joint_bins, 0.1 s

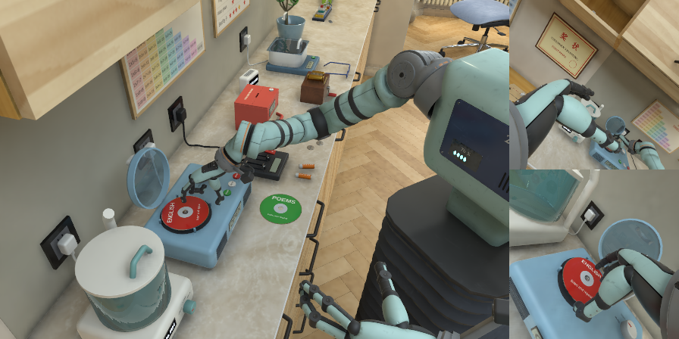R joints 18 42 -8 107 45 -91 74, 515 -365 127, 17 3 -99, 90 -41 14, 46, tips 12 0 101, 12 81 103, 5 36 60. L joints 39 55 -19 108 120 -40 63, 489 117 403, -16 -98 -6, -99 16 0, 81, tips 13 10 103, 18 -89 104, 3 -89 105. Torso joints 338. Camera 711 322 812, -34 -69 -64, -89 45 -1

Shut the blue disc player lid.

127 127 125 137 114 126 132 185 129 127 128 128 128 128 128 128 128 128 128 128 128 128 128 128 255 128 128 128 128 128 128 128 128 128 128
